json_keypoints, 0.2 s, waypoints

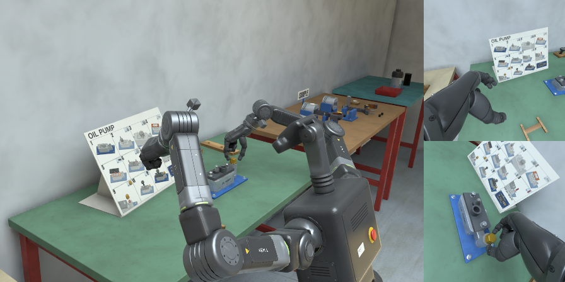R 573 -211 94, 0 -1 -100, 75 66 -1, 18, tips 15 24 124, 15 70 125, 6 43 73, -10 40 63, -22 39 58. L 457 331 260, 8 -49 -87, -99 -17 1, 70, tips 15 -4 125, 24 -89 126, 6 -89 126, -10 -40 66, -22 -39 60. Base. Camera -257 1145 714, 54 -78 -33, -81 -58 5
{"right": {"points": [573.8, -209.2, 213.8, 559.2, -223.3, 94.0, 587.5, -198.4, 93.6], "thumb": [15.0, 23.7, 123.9], "index": [14.8, 69.6, 124.9], "middle": [6.5, 43.2, 73.2], "ring": [-10.0, 40.0, 63.1], "little": [-21.6, 39.1, 58.3]}, "left": {"points": [447.5, 390.1, 363.4, 412.8, 323.1, 259.9, 501.5, 338.4, 259.4], "thumb": [14.7, -4.3, 124.7], "index": [23.9, -89.3, 125.5], "middle": [6.3, -89.4, 125.6], "ring": [-10.2, -40.4, 66.3], "little": [-21.6, -38.6, 59.6]}, "base": [0.0, 0.0, 0.000]}

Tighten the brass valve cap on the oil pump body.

{"right": {"points": [574.6, -209.8, 212.4, 568.2, -227.9, 92.5, 581.6, -193.1, 92.3], "thumb": [15.2, 23.7, 123.9], "index": [14.6, 69.3, 124.8], "middle": [6.5, 43.2, 74.2], "ring": [-10.0, 40.0, 65.1], "little": [-21.6, 39.0, 59.8]}, "left": {"points": [448.3, 389.9, 363.4, 413.5, 322.9, 259.8, 502.4, 338.2, 259.4], "thumb": [14.9, -3.6, 124.6], "index": [23.9, -89.1, 125.5], "middle": [6.2, -89.3, 125.6], "ring": [-10.3, -40.6, 66.0], "little": [-21.1, -39.1, 59.3]}, "base": [0.0, -0.1, -0.001]}
